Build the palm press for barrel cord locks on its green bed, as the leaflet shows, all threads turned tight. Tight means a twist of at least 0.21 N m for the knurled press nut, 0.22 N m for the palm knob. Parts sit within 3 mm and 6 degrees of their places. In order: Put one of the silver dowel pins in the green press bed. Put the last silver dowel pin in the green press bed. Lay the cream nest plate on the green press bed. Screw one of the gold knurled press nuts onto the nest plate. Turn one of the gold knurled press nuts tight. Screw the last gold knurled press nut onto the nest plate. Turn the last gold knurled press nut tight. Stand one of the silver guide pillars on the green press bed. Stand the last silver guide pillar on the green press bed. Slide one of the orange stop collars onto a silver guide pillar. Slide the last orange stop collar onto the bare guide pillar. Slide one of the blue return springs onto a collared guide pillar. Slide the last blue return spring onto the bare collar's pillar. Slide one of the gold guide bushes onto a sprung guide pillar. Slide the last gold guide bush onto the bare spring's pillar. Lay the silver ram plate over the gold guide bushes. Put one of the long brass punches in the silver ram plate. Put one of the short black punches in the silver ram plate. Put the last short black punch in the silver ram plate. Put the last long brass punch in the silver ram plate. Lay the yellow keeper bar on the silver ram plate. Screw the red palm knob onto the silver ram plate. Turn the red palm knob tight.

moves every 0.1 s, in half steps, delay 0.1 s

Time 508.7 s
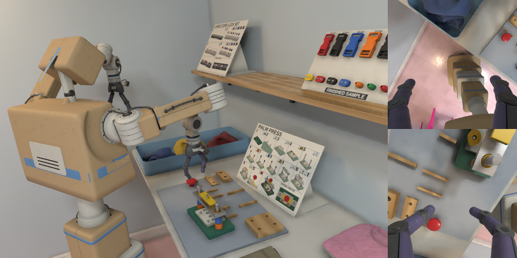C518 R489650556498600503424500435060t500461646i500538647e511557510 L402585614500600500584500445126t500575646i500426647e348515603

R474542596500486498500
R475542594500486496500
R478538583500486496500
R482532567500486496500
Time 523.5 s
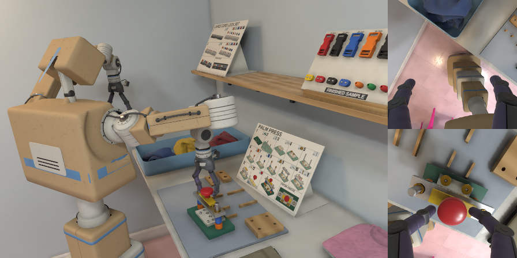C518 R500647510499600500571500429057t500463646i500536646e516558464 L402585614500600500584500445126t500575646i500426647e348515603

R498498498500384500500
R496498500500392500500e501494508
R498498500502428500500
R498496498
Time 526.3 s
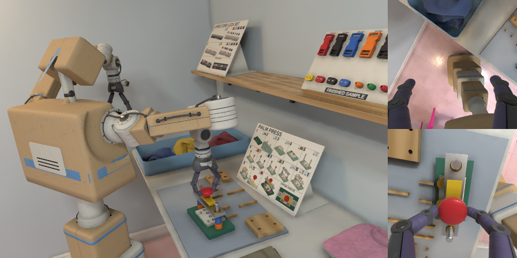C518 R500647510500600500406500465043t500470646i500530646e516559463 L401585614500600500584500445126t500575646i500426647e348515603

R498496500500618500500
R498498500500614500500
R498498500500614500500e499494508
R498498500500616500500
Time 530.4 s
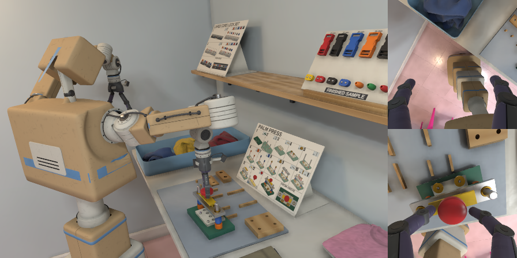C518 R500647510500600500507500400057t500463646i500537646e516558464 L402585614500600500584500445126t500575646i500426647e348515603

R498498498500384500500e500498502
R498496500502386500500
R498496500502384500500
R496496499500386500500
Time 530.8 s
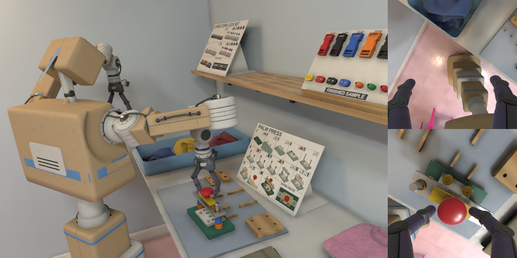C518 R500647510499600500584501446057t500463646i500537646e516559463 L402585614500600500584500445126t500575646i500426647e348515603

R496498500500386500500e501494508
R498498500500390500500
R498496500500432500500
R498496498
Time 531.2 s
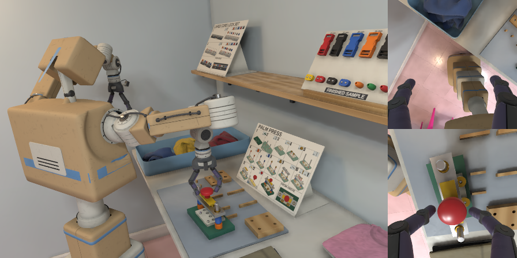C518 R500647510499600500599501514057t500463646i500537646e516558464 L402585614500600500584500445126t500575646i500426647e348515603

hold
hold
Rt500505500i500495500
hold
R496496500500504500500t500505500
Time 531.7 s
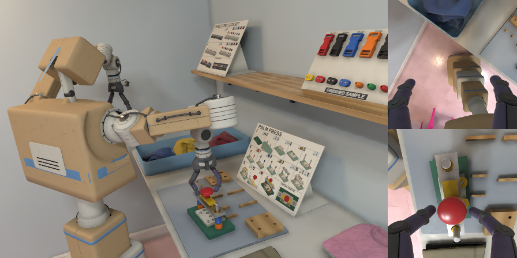C518 R500647510499600500597501525056t500464646i500536646e516558464 L402585614500600500584500445126t500575646i500426647e348515603

R496498500500514500500t500505500i500495500
R496498499500552500500t500505500i500495500
R498496498500590498500t500499500
R498496498500610498500t500505499i500492499e500496502
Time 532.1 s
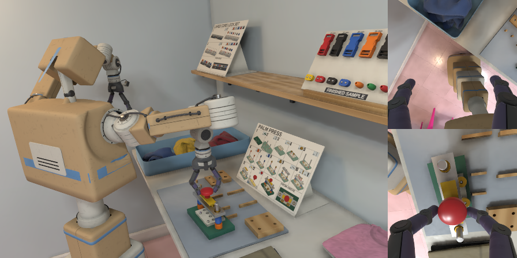C518 R500647510499600500600501509046t500469646i500531647e516559464 L401585614500600500584500445126t500575646i500426647e348515603

R498498500500616500500t500511497i500484496
R496498500500614500500t500518495i500478493
R496498499500614500500i500478493e500496502
R498496498500616500500i500477493
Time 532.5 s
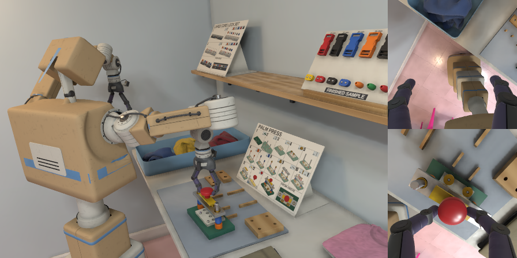C518 R500647510499600500576500435043t500470646i500530646e516559464 L402585614500600500584500445126t500575646i500426647e348515603

R498496500500616500500
R496496499498614500500
R496496499498618498500
R498498500500614498500e501496506
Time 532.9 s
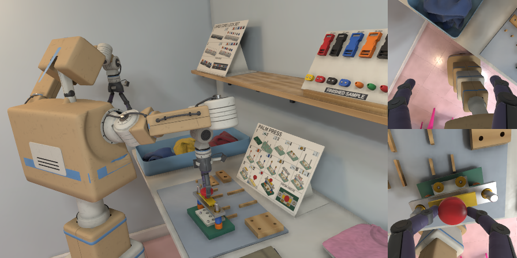C518 R500647510499600500502500400043t500470646i500530646e516559463 L402585614500600500584500445126t500575646i500426647e348515603

R498496500500616500500
R496496499500616500500
R496498499500616500500
R498496500500614500500e499494506
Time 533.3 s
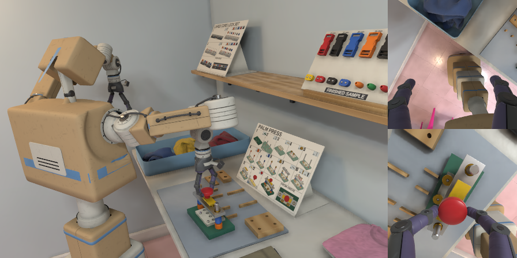C518 R500647510500600500428500431043t500470646i500530646e516559464 L402585614500600500584500445126t500575646i500426647e348515603

R498496500498616500500
R496498500498614500500
R496498499500616500500
R498496498500616500500
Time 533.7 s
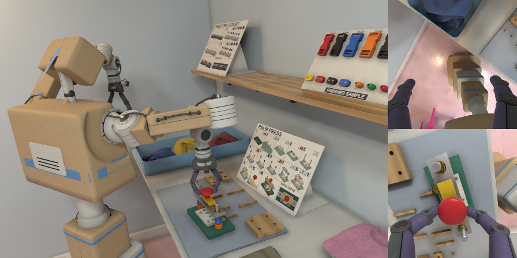C518 R500647510500600499400500506043t500470646i500530646e516558464 L401585614500600500584500445126t500575646i500426647e348515603

R498496500500618500500e500496502
R496498500500616500500
R496498500500614500500
R498496498500614500500
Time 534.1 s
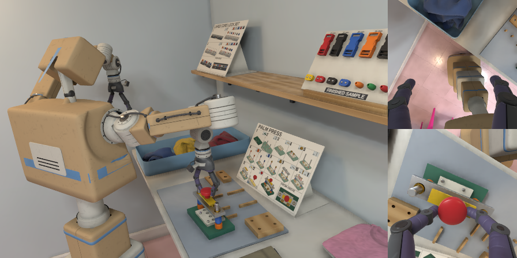C518 R500647510500600500437500578043t500470646i500530646e516558464 L402585614500600500584500445126t500575646i500426647e348515603

R498496498500614500500e499496504
R498498500500618500500
R498498500500618500500
R498496498500614500500
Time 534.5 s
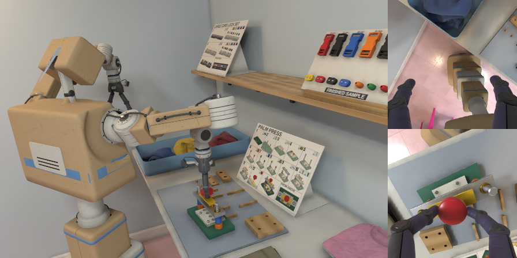C518 R500647510500600500515500599043t500470646i500530646e516558464 L402585614500600500584500445126t500575646i500426647e348515603

R498496498500606500500
R498498498500570500500
R496498499500528500500
hold
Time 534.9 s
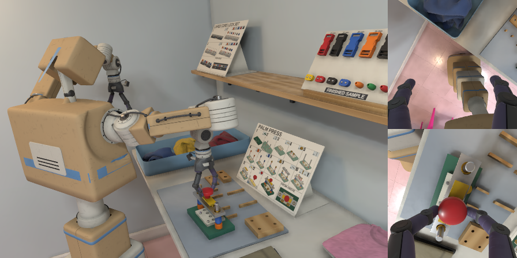C518 R500647510499600500575500566043t500470646i500530646e516559463 L402585614500600500584500445126t500575646i500426647e348515603

hold
Rt500512497i500482495
R498496500500498500500t500504499i500494499
R498496500500496500500t500499500i500501500
R498496500500486500500t500497500i500503500
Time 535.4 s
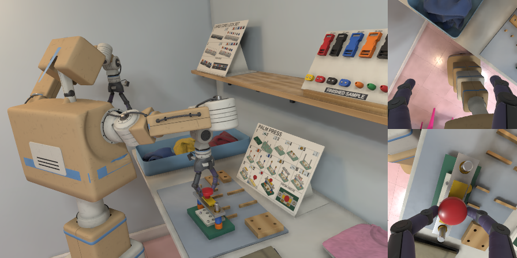C518 R500647510499600500576500565044t500470646i500530646e516559463 L402585614500600500584500445126t500575646i500426647e348515603

R496498499500448500500t500495500i500505500e500492504
R496498499500410498500t500494500i500506500
R498496500500388498500t500496500i500504500
R498496500500386500500
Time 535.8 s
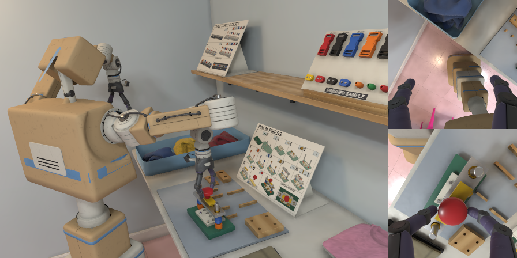C518 R500647510500600500549500587053t500465646i500534646e516559464 L402585614500600500584500445126t500575646i500426647e348515603

R498496498500384502500e499498504
R498496498500384500500
R498496500502386500500
R496498500500384500500
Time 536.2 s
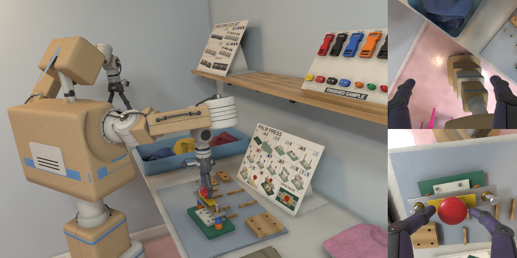C518 R500647510499600500470500595057t500463646i500536646e516558464 L402585614500600500584500445126t500575646i500426647e348515603

R496498499500386500500e501496506
R498496498500384500500
R498496500502386500500
R498498498502384500500
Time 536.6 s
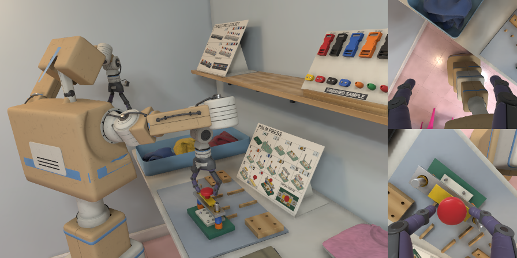C518 R500647510499600500410500543057t500463646i500536646e516558464 L402585614500600500584500445126t500575646i500426647e348515603

R498498498500384500500e500494504
R496496500500382498500
R498496500502386498500
R498496498500384500500
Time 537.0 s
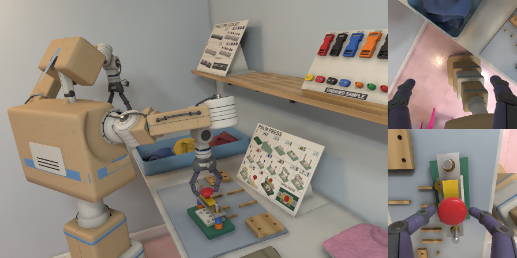C518 R500647510500600500407499462057t500463646i500536646e516558464 L402585614500600500584500445126t500575646i500426647e348515603

R498496498500384500500e500496504
R496496500500386500500
R496498500502386500500
R498498498500386500500
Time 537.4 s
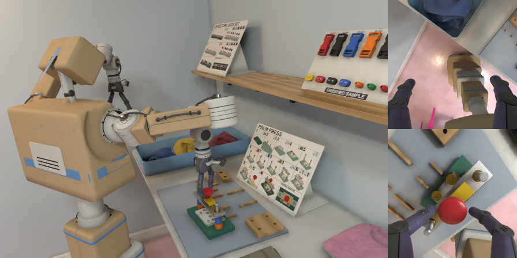C518 R500647510500600500466500406057t500463646i500536646e516558464 L402585614500600500584500445126t500575646i500426647e348515603

R498496498500384500500e502498498
R498496498500384500500
R498496498502386500500
R496498499502384500500e498496502
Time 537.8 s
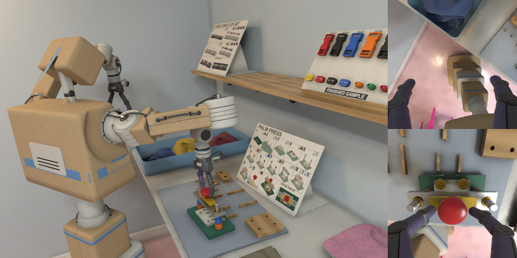C518 R500647510500600500546500411057t500463646i500536646e516559464 L402585614500600500584500445126t500575646i500426647e348515603

R496498500500386500500
R498496500500384500500
R498496500500386500500
R498496498502392500500
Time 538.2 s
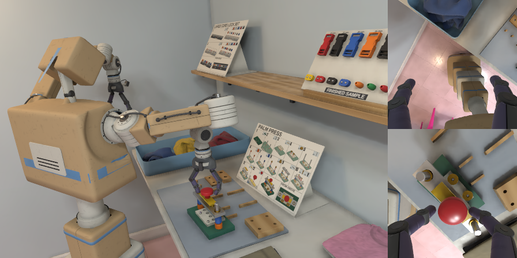C518 R500647510500600500597500474057t500463646i500536646e516558464 L401585614500600500584500445126t500575646i500426647e348515603

R498498498500430500500
R498498498500474500500
hold
R496496500
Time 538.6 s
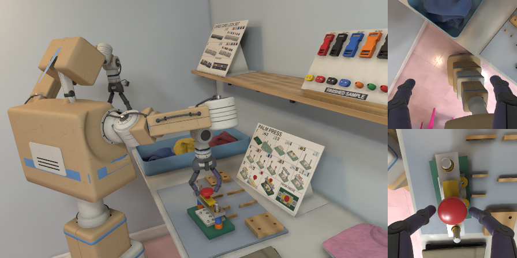C518 R500647510500600500597500526057t500463646i500536646e516559464 L402585614500600500584500445126t500575646i500426647e348515603

Rt500505500i500495500
hold
R498496498500502500500
R498496500500504500500t500504500i500495500
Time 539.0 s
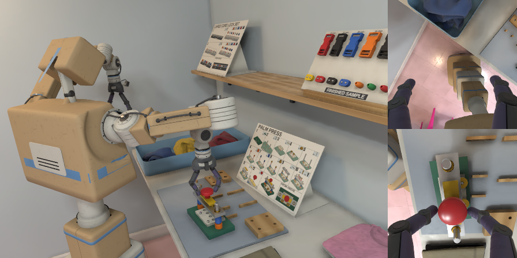C518 R500647510500600500597500525049t500467646i500533646e516559464 L402585614500600500584500445126t500575646i500426647e348515603

R498496500500514500500t500504500i500495500
R496496500500552500500t500500501i500499500e500492504
R496496499500590500500t500505499i500492498
R498496498500610498500t500511497i500483495
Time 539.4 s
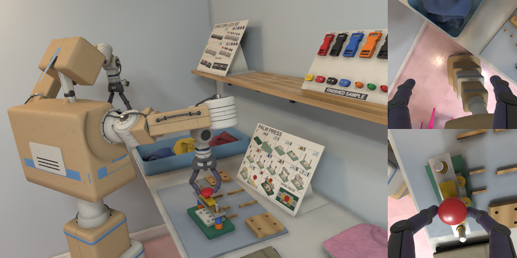C518 R500647510499600500600501509046t500469646i500531647e516558464 L402585614500600500584500445126t500575646i500426647e348515603

R498498498498614500500t500516495i500476493
R496498499500616500500e499496506
R496496499500614500500t500516496i500477494
R496496499500616500500
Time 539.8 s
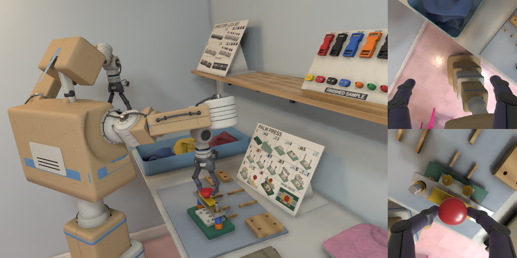C518 R500647510500600500569500427043t500470645i500530646e516558464 L402585614500600500584500445126t500575646i500426647e348515603

R498498500500616500500
R498498500498614500500i500476493
R496496500498616500500e501494508
R496496499500618500500
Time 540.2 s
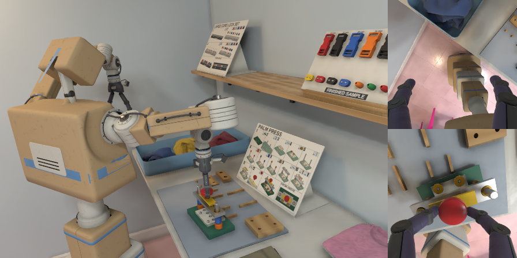C518 R500647510499600500504500400043t500471646i500530646e516559464 L402585614500600500584500445126t500575646i500426647e348515603

R496498500500616498500
R496498499498616500500
R496496500498614500500e503494506
R496498500500614500500
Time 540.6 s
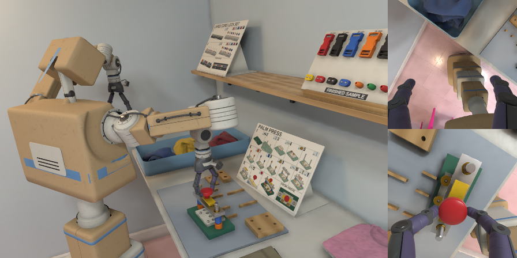C518 R500647510499600500421499438043t500471646i500530646e516559464 L402585614500600500584500445126t500575646i500426647e348515603

R496498500500616500500
R498496498500616500500
R498498500498616500500e502496504
R498498500498614500500
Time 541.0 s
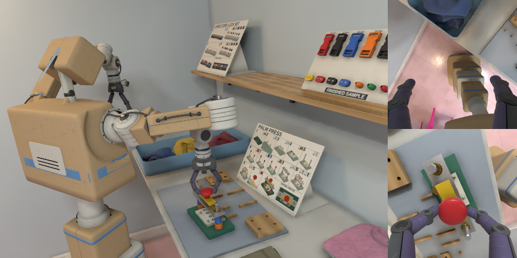C518 R500647510500600500401500517043t500470646i500530646e516559464 L401585614500600500584500445126t500575646i500426647e348515603

R498496500500614500500
R498498498500614500500e500498498
R498498498500614500500
R498496500500614500500
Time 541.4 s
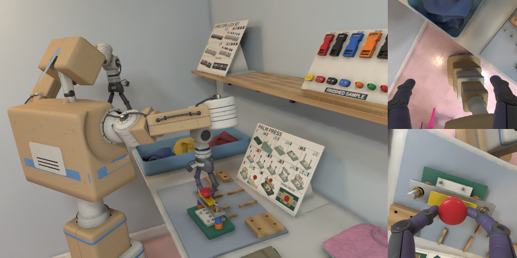C518 R500647510499600500445500584043t500471646i500530646e516559464 L402585614500600500584500445126t500575646i500426647e348515603

R498498498500614500500
R498498498500618500500e499498506
R498498498500616500500
R498498498500618500500
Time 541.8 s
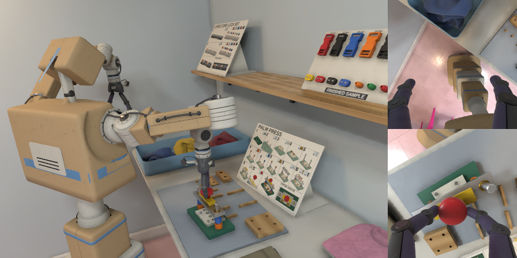C518 R500647510500600500524500597043t500470646i500530646e516559464 L401585614500600500584500445126t500575646i500426647e348515603

R498498498500608500500
R498498498500568500500
R498498498500526500500
hold
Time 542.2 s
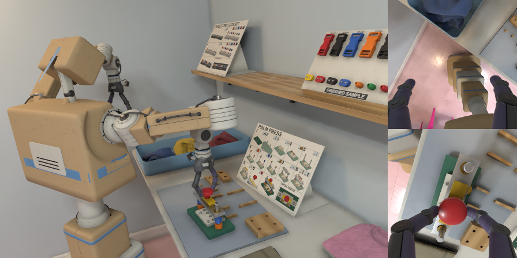C518 R500647510499600500576500565043t500470646i500530646e516559464 L401585614500600500584500445126t500575646i500426647e348515603

hold
Rt500512497i500482496
Rt500504499i500494499
R498496498500496498500t500499500i500501500
R498498498500486498500t500497500i500503500
R498498498500448500500t500495500i500505500e499492508
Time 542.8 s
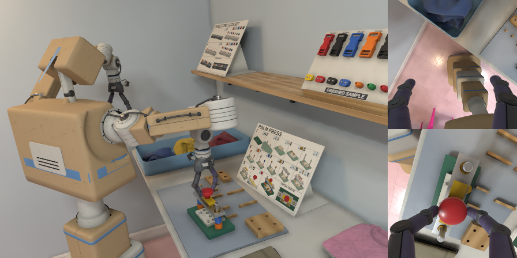C518 R500647510500600500575500566046t500469646i500531646e516559464 L402585614500600500584500445126t500575646i500426647e348515603

R498496500500410500500t500494500i500506500
R498496500500390500500i500504500
R496498499500386500500t500498500i500502500
R496496499500386500500
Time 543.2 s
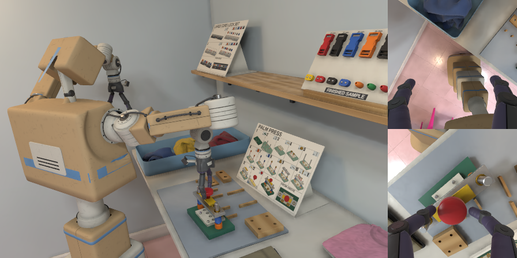C518 R500647510500600500521500598057t500463646i500536646e516559464 L402585614500600500584500445126t500575646i500426647e348515603

R498496498500386500500e500496502
R498496500500386500500
R498496500500386500500
R496498499500388500500
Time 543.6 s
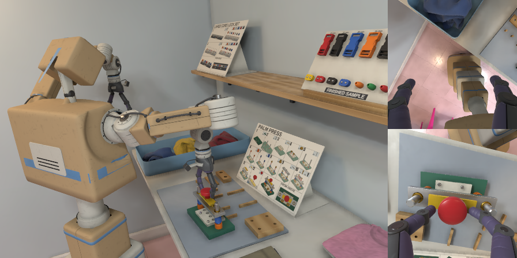C518 R500647510500600500443500582057t500463646i500537646e516559464 L402585614500600500584500445126t500575646i500426647e348515603

R498498498500386500500e500496504
R498496500502386500500
R498496500502388500500
R498498498500386500500
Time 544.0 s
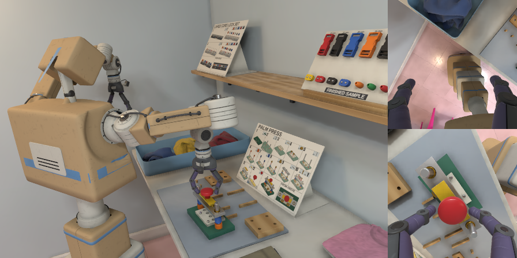C518 R500647510499600500401499514057t500463646i500537646e516559464 L402585614500600500584500445126t500575646i500426647e348515603

R498496498500388500500e500496504
R496496500500386500500
R496496500502386498500
R498498498502388500500e498498502
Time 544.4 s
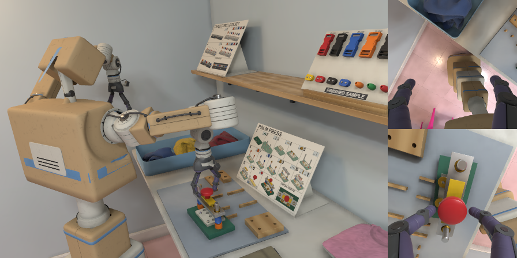C518 R500647510499600499422499437057t500463646i500537646e516559464 L402585614500600500584500445126t500575646i500426647e348515603

R498498498500388500500
R498496498500386500500
R498496498502384500500
R498496498502384500500e498498502
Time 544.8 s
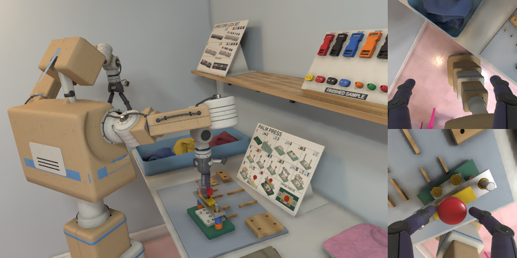C518 R500647510499600499482499402057t500463646i500537646e516558464 L402585614500600500584500445126t500575646i500426647e348515603

R498498498500386500500
R498496500500388500500
R498496498502388500500
R498496498502386500500e498498500
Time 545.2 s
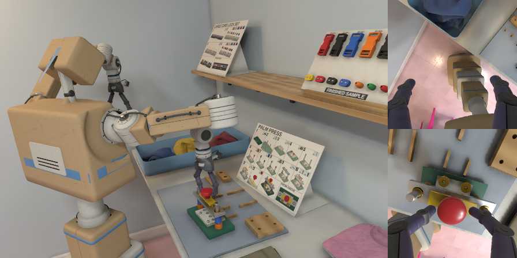C518 R500647510499600500568500427057t500463646i500537646e516558464 L402585614500600500584500445126t500575646i500426647e348515603

R496498499500392500500
R496496500500432500500
hold
hold
